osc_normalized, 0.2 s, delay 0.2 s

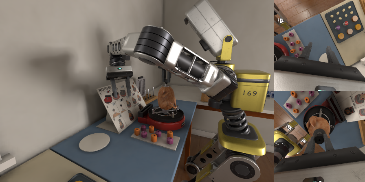R 327 -32 295, 2 1 -100, 92 -40 1, 29. L 394 344 289, -32 25 -91, 62 78 0, 48. Base. Camera 63 768 435, 51 -83 -24, -86 -51 -3

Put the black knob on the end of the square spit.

[-0.002, -0.006, -0.001, -0.005, 0.008, -0.213, 0.65, 0.000, 0.000, 0.000, 0.000, 0.000, 0.000, 0.13, 0.000, 0.000, 0.000]
